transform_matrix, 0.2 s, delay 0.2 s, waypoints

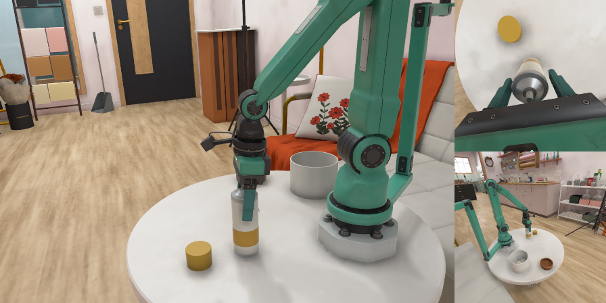R 180 181 563, 7 8 -99, 71 -71 0, 73. Camera -251 732 931, 61 -72 -33, -77 -64 -5
matrix: 0.701 0.709 0.075 0.180 0.705 -0.705 0.075 0.181 0.106 0.000 -0.994 0.563; gripper: 0.073

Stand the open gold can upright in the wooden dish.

matrix: 0.704 0.706 0.080 0.180 0.702 -0.708 0.074 0.181 0.108 0.004 -0.994 0.564; gripper: 0.065
